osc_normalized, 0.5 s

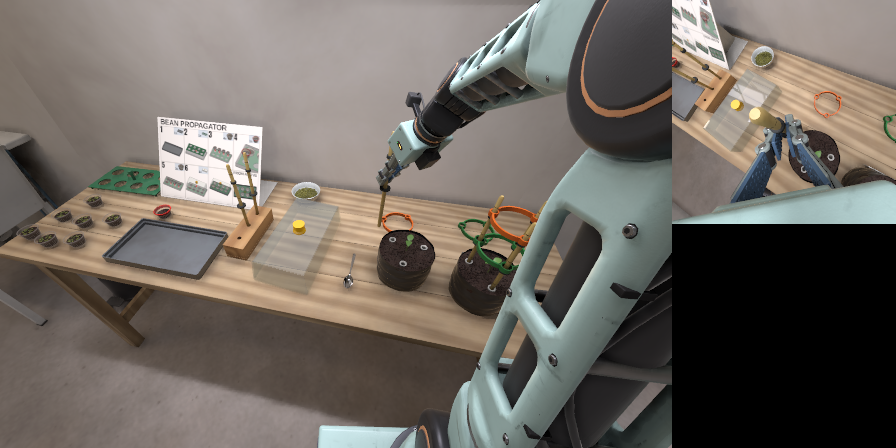R 572 29 312, 45 27 -85, 50 -87 -1, 8. Base. Camera 2 137 690, 73 2 -69, 2 -100 0

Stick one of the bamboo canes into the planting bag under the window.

[-0.020, -0.238, -0.191, -0.004, -0.003, -0.010, 1.00, 0.000, 0.000, 0.000]
